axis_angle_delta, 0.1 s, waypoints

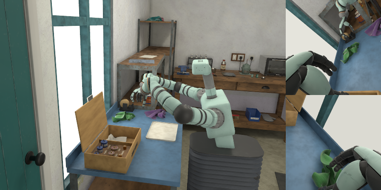R 635 -240 162, -9 24 -97, 94 34 0, 44, tips 12 11 105, 18 67 105, 3 67 106. L 533 160 280, 12 -18 -98, -56 80 -21, 47, tips 13 -9 105, 18 -69 105, 3 -69 105. Base. Camera 291 1589 758, 16 -95 -28, -98 -17 3

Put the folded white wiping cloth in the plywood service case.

right position: 0.0 -0.1 0.0; rotation: 0.75 0.58 -0.31 0.3; gripper: 4.4; thumb: 0.0 0.0 0.0; index: 0.0 -0.1 0.0; middle: 0.0 -0.1 0.0
left position: 0.8 0.6 -1.5; rotation: 0.83 0.09 0.56 0.4; gripper: 4.2; thumb: 0.0 -0.5 -0.1; index: 0.0 0.4 0.0; middle: 0.0 0.1 0.0
base: 0.0 -0.1 0.0
